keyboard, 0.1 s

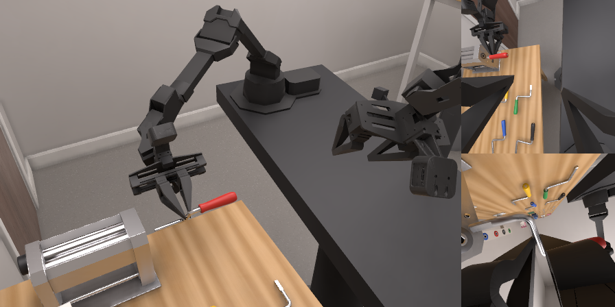R -87 549 525, 43 26 -87, 90 -1 44, 8. L 189 387 488, -39 84 38, 92 33 20, 66. Camera 1511, 0 62 79, 100 1 0

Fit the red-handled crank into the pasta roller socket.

R> a3 r3 s2 x8
